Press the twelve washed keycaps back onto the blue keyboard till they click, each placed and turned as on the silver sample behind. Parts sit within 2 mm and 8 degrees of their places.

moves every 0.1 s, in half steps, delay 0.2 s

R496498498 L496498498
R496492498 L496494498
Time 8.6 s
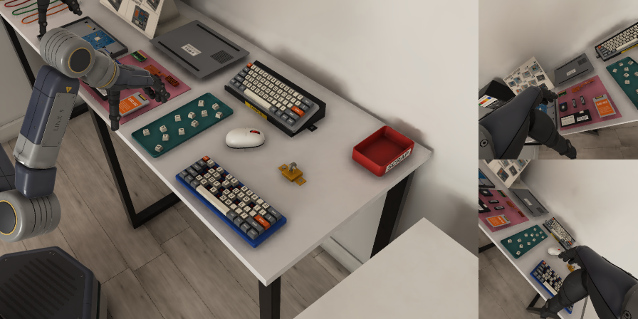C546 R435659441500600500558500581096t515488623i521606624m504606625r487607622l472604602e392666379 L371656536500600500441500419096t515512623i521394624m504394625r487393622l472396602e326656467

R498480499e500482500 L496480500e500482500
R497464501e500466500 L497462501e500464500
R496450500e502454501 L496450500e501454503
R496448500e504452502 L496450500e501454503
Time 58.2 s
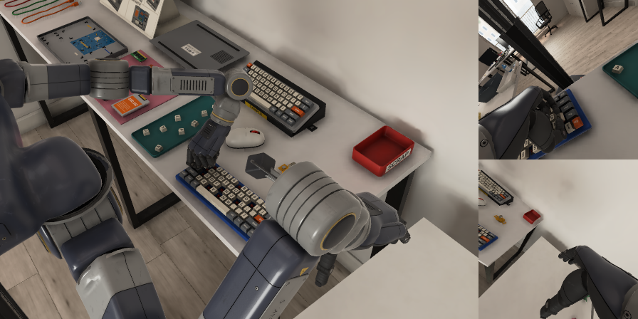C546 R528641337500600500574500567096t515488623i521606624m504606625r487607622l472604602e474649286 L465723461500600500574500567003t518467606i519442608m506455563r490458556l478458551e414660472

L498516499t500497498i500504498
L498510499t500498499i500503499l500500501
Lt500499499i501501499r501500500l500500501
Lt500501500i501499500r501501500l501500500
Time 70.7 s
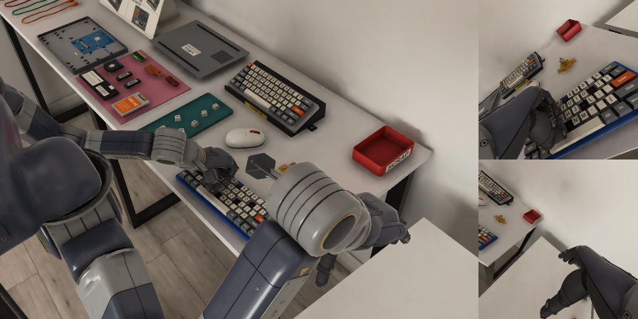C546 R529641337500600500574500567096t515488623i521606624m504606625r487607622l472604602e474649286 L475723443500600501426501433002t518465606i518441608m507456574r490460566l479461560e384694453

L497496501t500497500i501505500
Lt500497500i501504500
Lt500497500
Lt500496500
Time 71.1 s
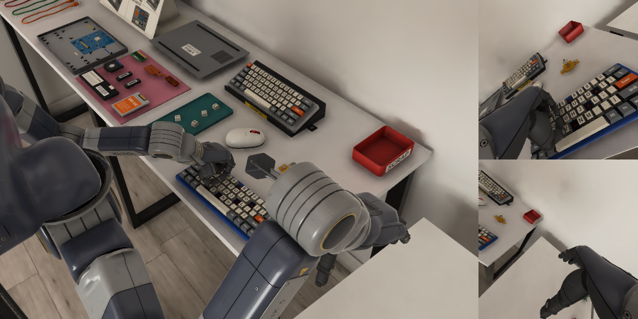C546 R529641337500600500574500567096t515488623i521606624m504606625r487607622l472604602e474649286 L475721444500600501426501433000t518463607i519447608m507456574r490460566l479461560e385694453

L497502501t500496500
L499518497t500495500
L502532496t500499498i500503498r500500499l500500499
L502528496t500498498i500504498m500500498r500500497l500500497
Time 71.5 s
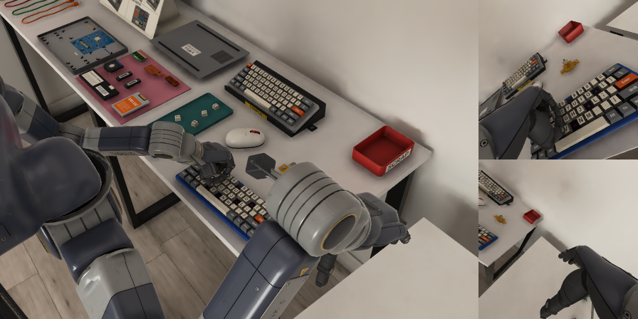C546 R529641337500600500574500567096t515488623i521606624m504606625r487607622l472604602e474649286 L475722444500600501426501433000t518460607i520448609m507456574r490460566l479461560e384695453

L498516499m500500497
L496512498m500500497r500500497
L496516498m500500497r500499498l500499498e497500503
L496522498m500500497r500499498
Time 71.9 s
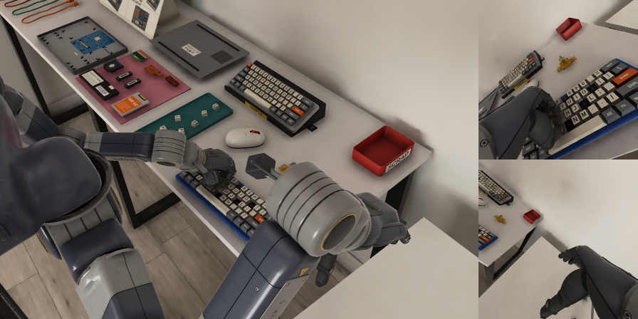C546 R528641337500600500574500567096t515488623i521606624m504606625r487607622l472604602e474649286 L476726444501600501426501433000t517460606i519449607m507456572r490460564l479461557e383695452

L496526500l500499498
L494526498r499499498
L494526498498500504500
hold
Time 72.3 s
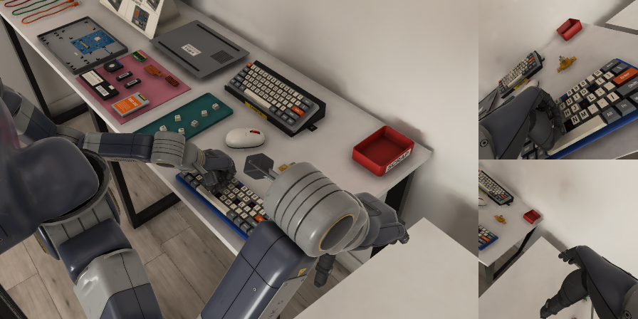C546 R528641337500600500574500567096t515488623i521606624m504606625r487607622l472604602e474649286 L476727444502600501426502433000t517461605i520450606m507456569r490459562l478460555e383695452

hold
L494496498
L494470499i500501501
L495458511500502500500t501501500i500498500m500500501r500501501l501501501
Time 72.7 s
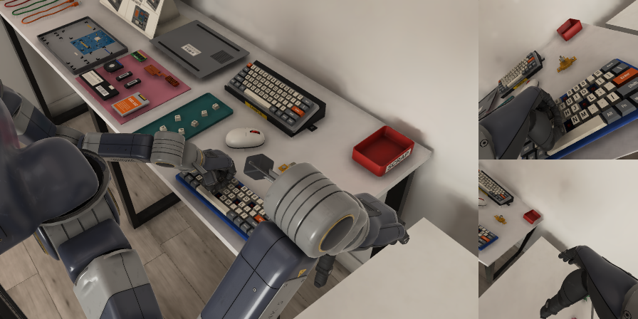C546 R528641337500600500574500567096t515488623i521606624m504606625r487607622l472604602e474649286 L475726444501600500426501432000t517460606i519449607m507456568r490459560l478460555e383695452

L491460527500506500500t500507500i499491500m500501503r500500502l501501503
L483472565500512500500t500510500i498486500m500501504l500501504
L478484602500520500500t499510502m500501504r500500502l500501504e456498527
L475492620500524500500t500506501r500500502l500500502e451496529
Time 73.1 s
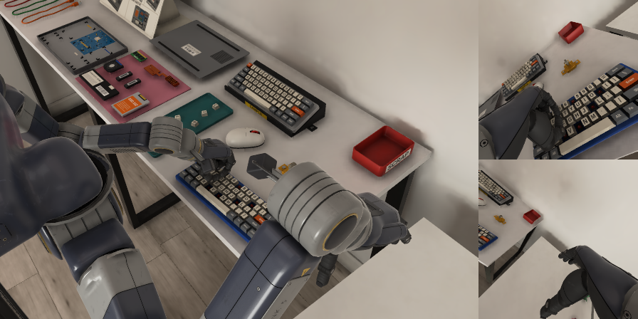C546 R529641337500600500574500567096t515488623i521606624m504606625r487607622l472604602e474649286 L474719451500600500423500436001t518466606i518442608m507457571r490459562l479461557e382694455

L476496622500524500500t500503500m499499502r500500502e455494529
L475498620501524498500r500500502e463490530
L474498622501524498500e469482537
L474498622500524500500
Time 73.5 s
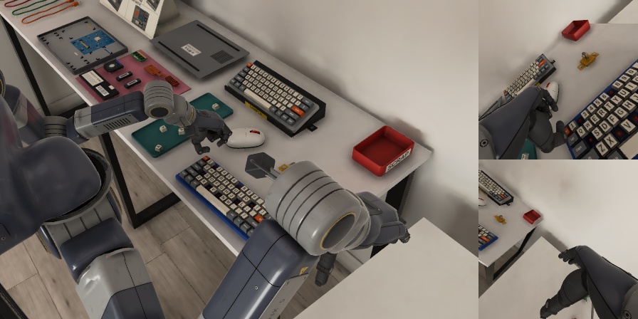C546 R529641337500600500574500567096t515488623i521606624m504606625r487607622l472604602e474649286 L469718477500600500413500451011t517472606i517435608m506457574r490459564l478461559e372693461

L474500622500522500500r500501501
L475508620501522498500
L475516618501524498500
L478520606502522501500
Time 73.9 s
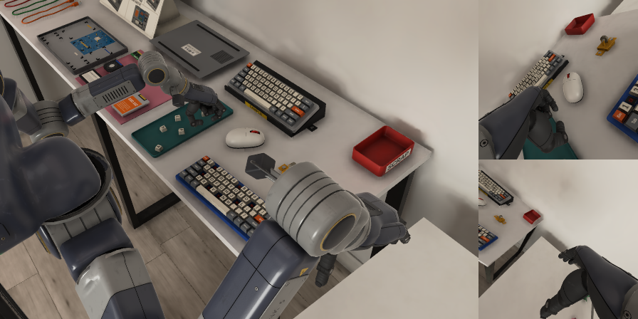C546 R528641337500600500574500567096t515488623i521606624m504606625r487607622l472604602e474649286 L464719503500600500406500467011t517472606i517434608m506456574r490460566l478461559e368687471

L482522588502518501500
L487524555501512498500
L492520529501506498500
L495512511
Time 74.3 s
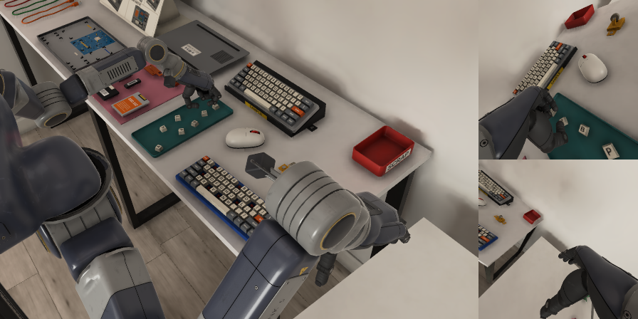C546 R528641337500600500574500567096t515488623i521606624m504606625r487607622l472604602e474649286 L460724522500600500402500479011t517472606i517434608m506456574r490460566l478461559e370681478

hold
hold
hold
L501514492
L506528485
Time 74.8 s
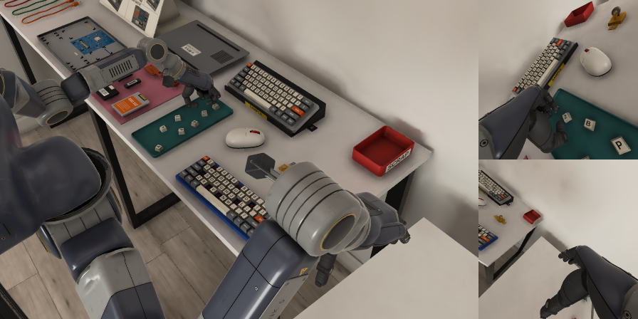C546 R528641337500600500574500567096t515488623i521606624m504606625r487607622l472604602e474649286 L460725524500600500402500480011t517472606i517434608m506456574r490460566l478461559e370680478

L503528488
L500516496
L498508499e498496504
hold
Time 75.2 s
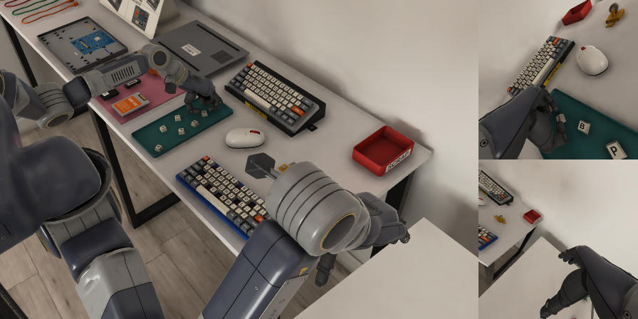C546 R529641337500600500574500567096t515488623i521606624m504606625r487607622l472604602e474649286 L461730522500600500402500480011t517472606i517434608m506456574r490460566l478461559e371682476

hold
Lt500496500i500504500
Lt500495500i501505500
Li501505500
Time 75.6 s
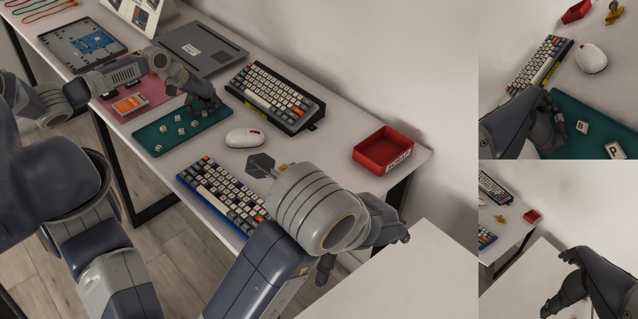C546 R528641337500600500574500567096t515488623i521606624m504606625r487607622l472604602e474649286 L461731522500600500402500480011t517472606i517434608m506456574r490460566l478461559e370682477

Li501505500
Li500505500
Lt500499500i500505500
Lt500501500i500501499
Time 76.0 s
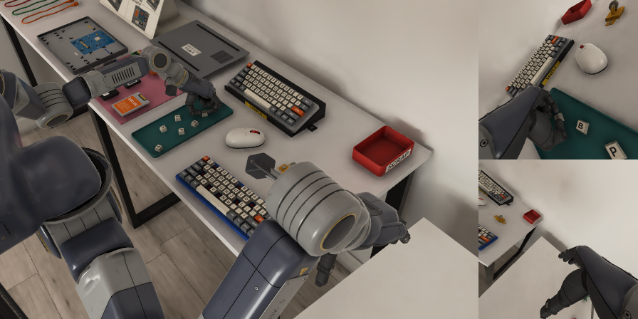C546 R528641337500600500574500567096t515488623i521606624m504606625r487607622l472604602e474649286 L461731522500600500402500480003t517467606i518440608m506456574r490460566l478461559e370682477

Lt501499499i501502498m500500499r500500499
Lt501496498i501504497m500500497r500500497l501500498
Lt501495497i501506497
Lm500500497r500500497l501500497
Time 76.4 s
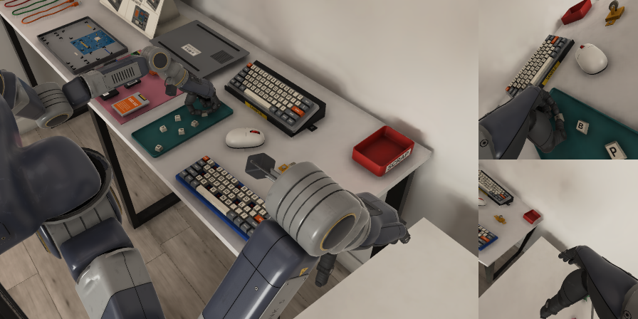C546 R528641337500600500574500567096t515488623i521606624m504606625r487607622l472604602e474649286 L461731522500600500402500480003t518468606i519442608m506456573r490460566l478461559e370682477

Lt500494497i501507497m500500497r500500497
Lm500500497l501500498
Lm500500497r500500497l500500498
L497498501m500500497l500500498
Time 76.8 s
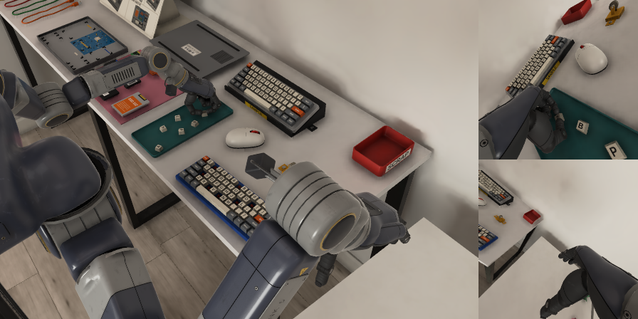C546 R528641337500600500574500567096t515488623i521606624m504606625r487607622l472604602e474649286 L461731522500600500402500480003t518467607i519442608m506456570r490460562l479461556e370682477

L497486501
L498474499m500500497r500499497l500499498
L498468490500498500500
L500468474500494500500m500500497l500499498
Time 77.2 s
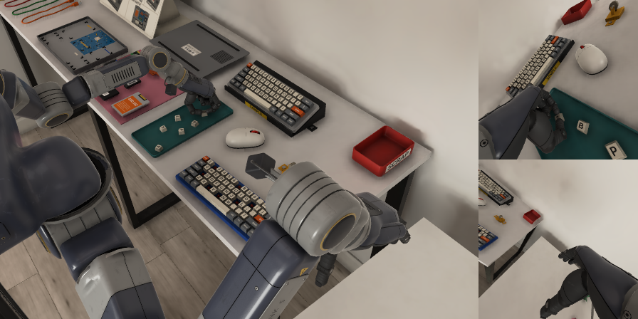C546 R529641337500600500574500567096t515488623i521606624m504606625r487607622l472604602e474649286 L461729522500600500402500480003t518467607i519442608m506456566r490460560l479461554e370681477

L507466442500486500500
L514464412500478500500m500499498r500499499l500499499
L515466395500474500500
L516472392500472500500
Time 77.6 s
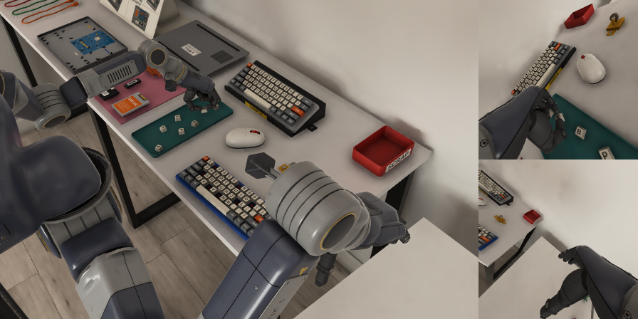C546 R528641337500600500574500567096t515488623i521606624m504606625r487607622l472604602e474649286 L462722513500600500404500473003t518467607i519442608m506456563r490459557l478459552e368685473

L516484392498472499500r500499499l500499499
L516496392498472499500e518522464
L516502392499472502500
L517504394500472500500
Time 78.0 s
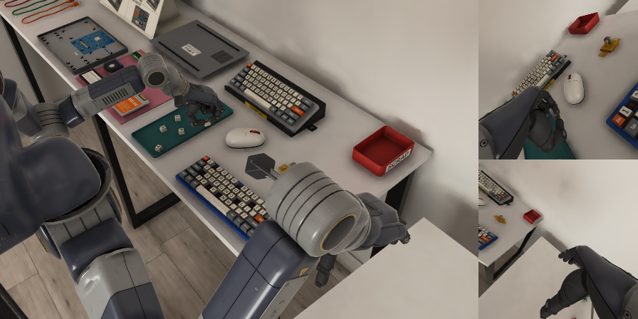C546 R528641337500600500574500567096t515488623i521606624m504606625r487607622l472604602e474649286 L466717490501600500411501454003t518467607i519442608m506455562r490458556l478458551e370691464

L515514404500474500500
L511522420500478500500
L505522448500486500500
L503518473
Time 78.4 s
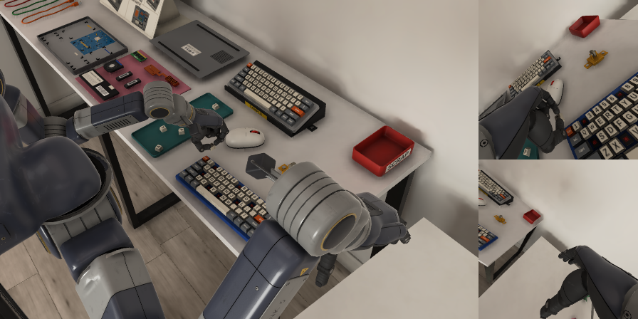C546 R529641337500600500574500567096t515488623i521606624m504606625r487607622l472604602e474649286 L470719468500600501422501437003t518467607i519442608m506455562r490458556l478458551e375695457

L500510489498498499500
hold
L497500501
L497500501500500500500
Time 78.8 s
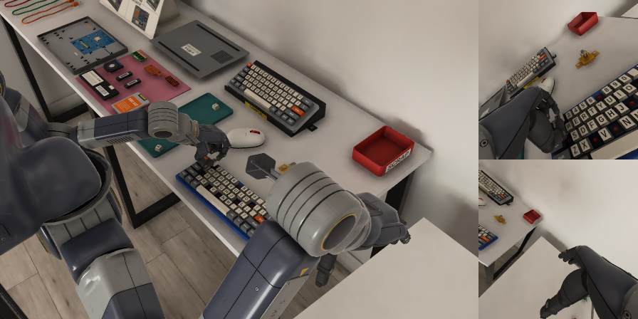C546 R528641337500600500574500567096t515488623i521606624m504606625r487607622l472604602e474649286 L471723462500600500425501433003t518467607i519442608m506455562r490458556l478458551e376695455

hold
L497508501t500496497i501505497r499499500
L497516503500498500500t499496498m500500501
L497516503t499497498i500504498r500499501l501501501
L497510501i500503499r500500501
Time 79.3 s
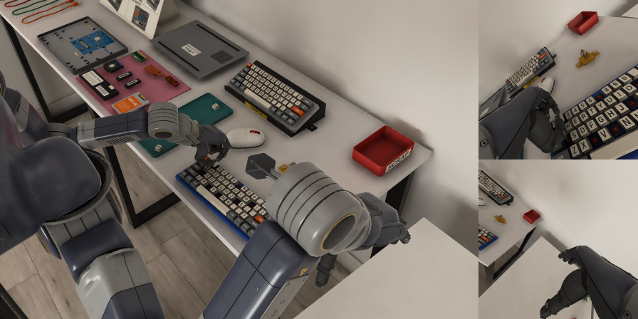C546 R529641337500600500574500567096t515488623i521606624m504606625r487607622l472604602e474649286 L471724462500600500426500433003t518467607i519442608m506455562r490457556l478458551e376696454

Lt500499500i500501500r500501500l500500501
Lt500501500i500499500m500500499r500500499l500499499
Lt501503500i500498500r500500499
Lt501506501i500493500m500501502r500500501l500501501
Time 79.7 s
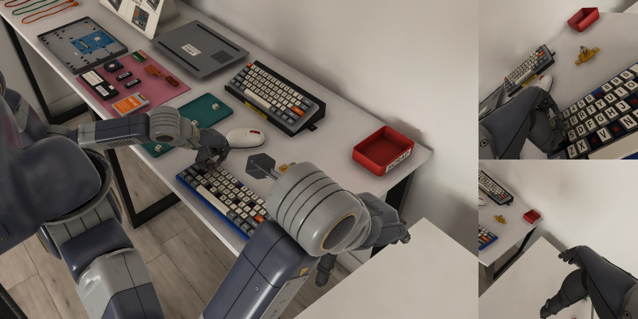C546 R529641337500600500574500567096t515488623i521606624m504606625r487607622l472604602e474649286 L471726463500600500426500433003t517467607i518442608m506455563r490458557l478458552e375696454

Lt500503500i499494500m500501506r500503503l501502505
Lm500500507r500502506l500502503
Lm500500506r500500504l501502505
Lm500500505r500500503l501501504
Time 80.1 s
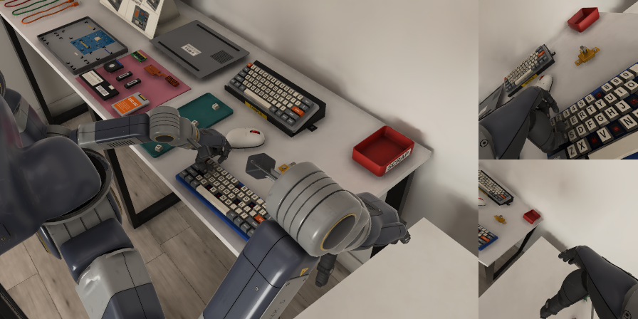C546 R529641337500600500574500567096t515488623i521606624m504606625r487607622l472604602e474649286 L471726463500600500426500433010t518471607i518436608m506456566r490459558l478459554e375696454

Lm500501504r500500502l501501504
Lt500495500i501505500m500500504r500501505l500500503
L497492501l500500502
L496486500i501506500r500500503
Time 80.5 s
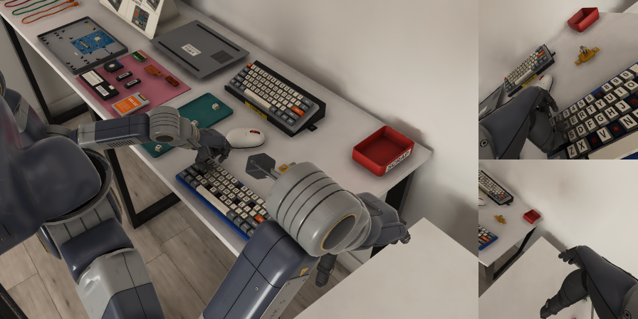C546 R529641337500600500574500567096t515488623i521606624m504606625r487607622l472604602e474649286 L471726462500600500426500433010t517471607i517435608m506457572r490460563l479461558e375696454

L494478504i500506499e503494512
L490474509i500506500e503494514
L492480509t500499500i501505500
Lt500497500i501505500
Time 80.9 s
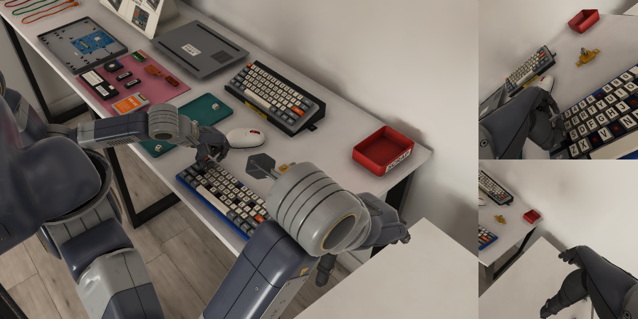C546 R529641337500600500574500567096t515488623i521606624m504606625r487607622l472604602e474649286 L471723463500600500426500433001t518466607i518442608m506456574r490460566l478461560e376695456

L496498500t500497499i501505499
Lt500496499
Lt500497500
Lt500496500
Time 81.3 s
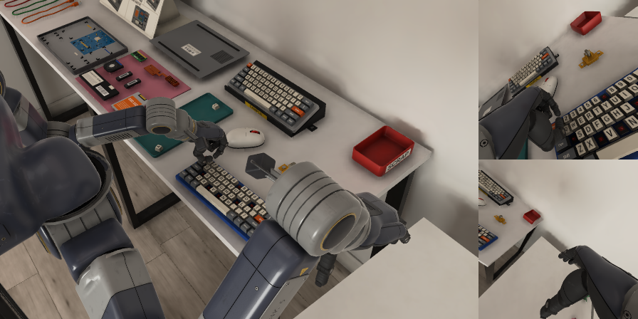C546 R529641337500600500574500567096t515488623i521606624m504606625r487607622l472604602e474649286 L470721464500600500426500433000t518463607i519448608m506456574r490460566l478461560e376695456

L498500499t500496500
L501510498t500500499
L502520496t500498498i500503498m500500498r500500498l500500499
L500522496m500500497r500500497l501500497
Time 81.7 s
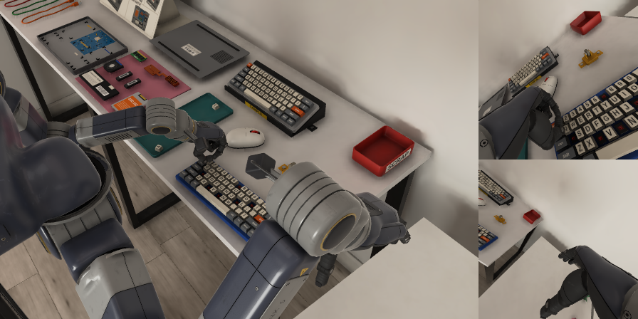C546 R528641337500600500574500567096t515488623i521606624m504606625r487607622l472604602e474649286 L470722464500600500426500433000t517460607i519448608m506456574r490460566l478461560e376695456

L499516497m500500497r500500497
L497512501m500500497r500500497
L497508501500498500500m500500497r500499498l500499498
L497504501500484500500r500499498
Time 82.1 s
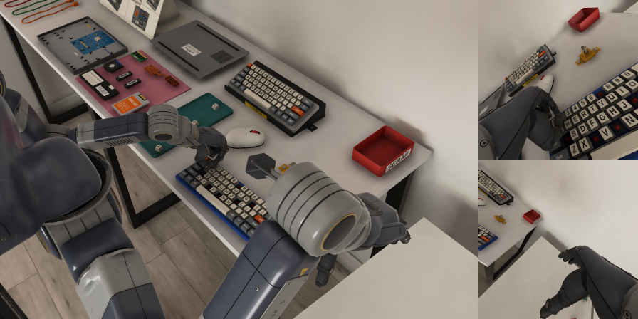C546 R529641337500600500574500567096t515488623i521606624m504606625r487607622l472604602e474649286 L471726463500600500426500433000t517461606i519449607m506456571r490460563l479461557e375696454

L496502498500470500500m500500498
L496502498500478500500l500500499
L497500501500492500500
L497492501i500502500
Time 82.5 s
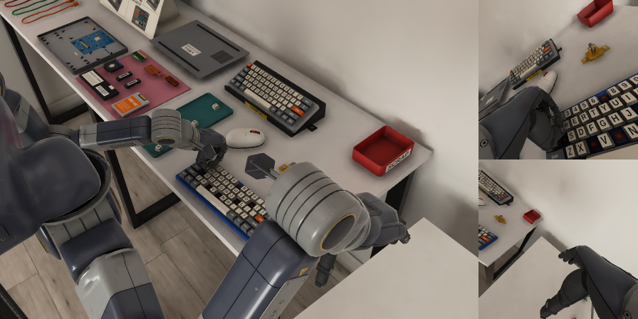C546 R529641337500600500574500567096t515488623i521606624m504606625r487607622l472604602e474649286 L470726463500600500436500423000t517461606i519450607m506456568r490459561l479460555e377696454

L497482501500502500500
L497472503500516500500r500500499
L494472504500528500500
L495482502500522500500
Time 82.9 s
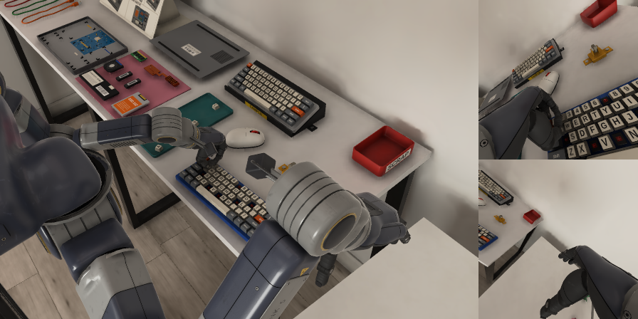C546 R529641337500600500574500567096t515488623i521606624m504606625r487607622l472604602e474649286 L470723463500600500433500426000t517461606i519450608m506456568r490459561l479460555e377695455

hold
L497498501
hold
L497502501
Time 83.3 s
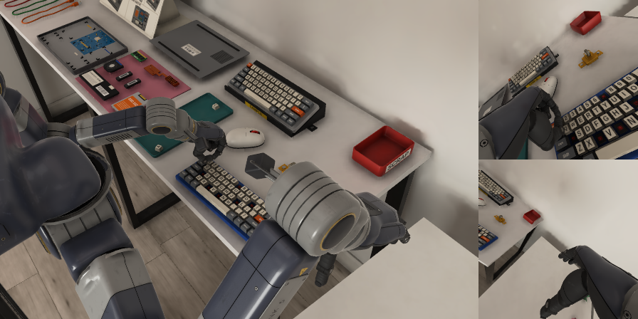C546 R529641337500600500574500567096t515488623i521606624m504606625r487607622l472604602e474649286 L470721464500600500426500433000t517461606i519450608m506456568r490459560l479460555e376695455

L501516498e497500501
L502530496e494502498
L501526498
L498516499
L497512501
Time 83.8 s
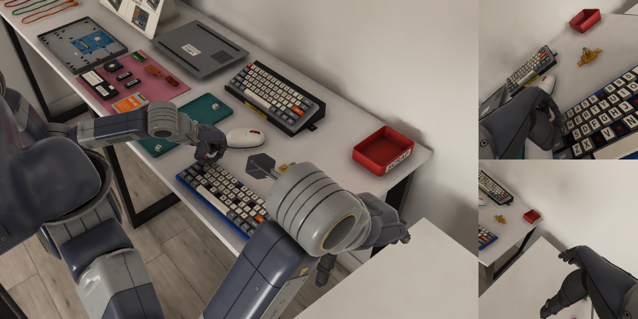C546 R528641337500600500574500567096t515488623i521606624m504606625r487607622l472604602e474649286 L471725463500600500426500433000t517461606i519450608m506456568r490459560l479460555e375696455

L497516501i501501499
L496520498i500502499
L496524498
hold
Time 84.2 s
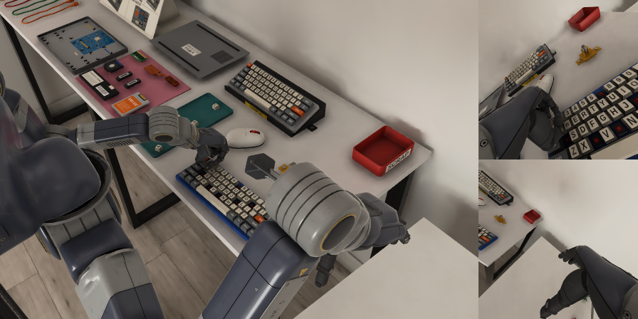C546 R528641337500600500574500567096t515488623i521606624m504606625r487607622l472604602e474649286 L471727464501600501426501432000t517461605i520450606m506456568r490459560l479460555e375696454

hold
L496494498i500501501
L496468500
L492456508500496500500t501501500i500498500m500500501r500500501l500500501
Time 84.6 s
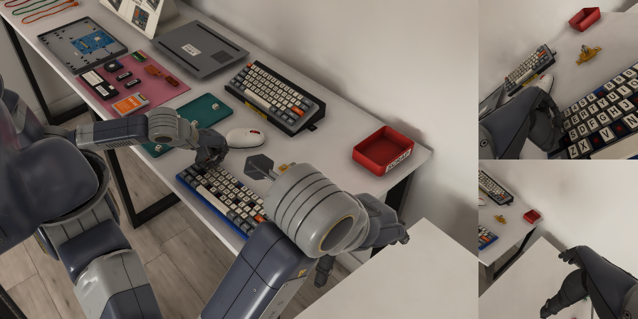C546 R528641337500600500574500567096t515488623i521606624m504606625r487607622l472604602e474649286 L471727463501600500426501432000t517461605i520450606m506456568r490459560l479460555e375696454

L484462522501488498500t501507501i499491501m500501503r500500503l500500502
L465474550500472500500t500509500i498486500m500501504r500500504l500500503e494496508
L450482581500456500500t500510502i498487501m500501504e488498508
L443490597500448500500m500500502l500500502e486500503
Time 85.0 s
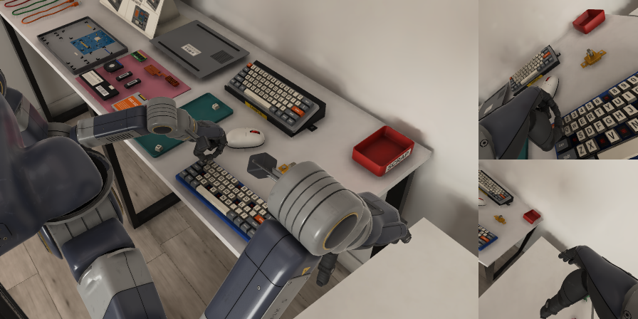C546 R529641337500600500574500567096t515488623i521606624m504606625r487607622l472604602e474649286 L469720467501600500431501428000t518464606i519445608m506457570r490459562l478460556e375695456

L439498600500446500500t500503500m500500502r500500502e488500503
L439502600500448500500m500499502
L440502598500448500500
L440508598500446500500l501501501
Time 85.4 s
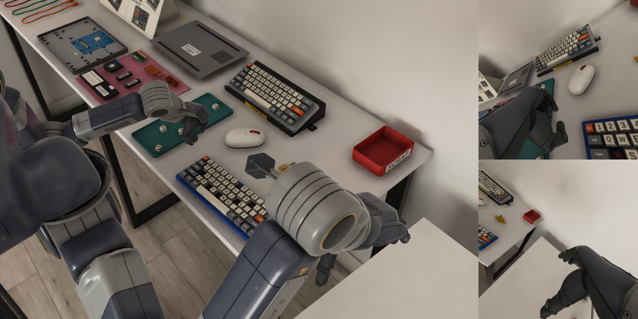C546 R529641337500600500574500567096t515488623i521606624m504606625r487607622l472604602e474649286 L456718488501600500463500407011t518472607i517434608m506457573r490459565l478460558e372695456

L444516595502448501500
L448522586502454501500
L456524572500462500500e502490520
L471522548500474500500
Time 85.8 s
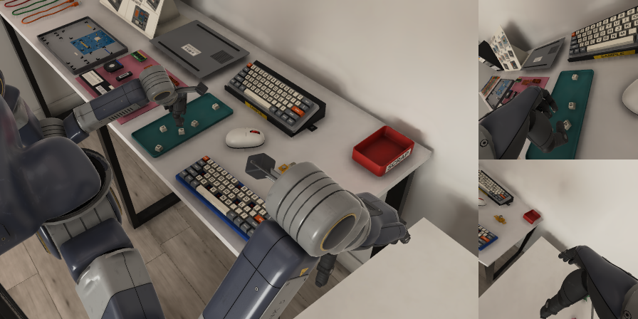C546 R528641337500600500574500567096t515488623i521606624m504606625r487607622l472604602e474649286 L444721509501600500502500400011t518472606i517434608m506456574r490459566l479461559e373694459

L483518523500486500500
L492510508
hold
hold
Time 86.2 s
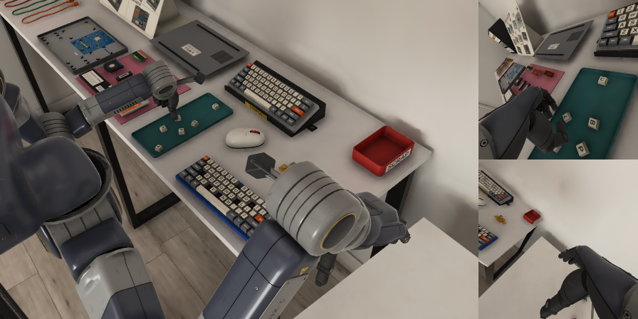C546 R528641337500600500574500567096t515488623i521606624m504606625r487607622l472604602e474649286 L439725518501600500519500402011t518472606i517434608m506456575r490459566l479461559e373693461

hold
L506514502500498500500
L511526505
L508526506
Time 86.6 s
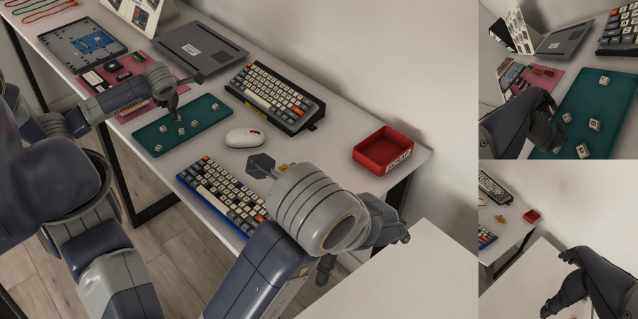C546 R528641337500600500574500567096t515488623i521606624m504606625r487607622l472604602e474649286 L439727518500600500519500402011t518472606i517434608m506456575r490459566l479461559e373693461

L501518503t500496500i501505500
L498510499t500495500
Li501506499
Li500506500
